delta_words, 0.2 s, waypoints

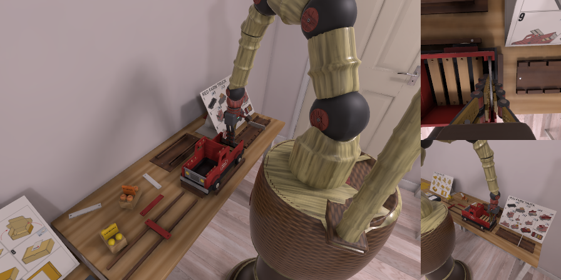R 119 723 950, 0 100 -1, 56 0 83, 4. Base. Camera 799, 1 60 80, 100 -1 0

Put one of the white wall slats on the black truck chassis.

R down 1 tipaway 0 open 16 B500500500
